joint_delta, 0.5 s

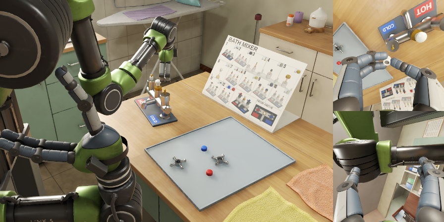R joints 2 -44 135 0 95 0, 76 -219 1404, -72 3 69, -69 2 -72, 126, tips 0 -75 146, 12 74 147, -12 74 147. L joints 47 4 114 -17 -85 -154, 356 555 1049, -1 -7 -100, 23 97 -7, 4, tips 0 11 129, 12 -10 131, -12 -10 131. Torso joints 783. Base. Camera 220 -660 1666, 10 84 -53, 99 -11 0

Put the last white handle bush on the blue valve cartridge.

R498500500500500498500i500500500m500500500 L516498466505540496496t500498500i500503499m500504498 B500500500
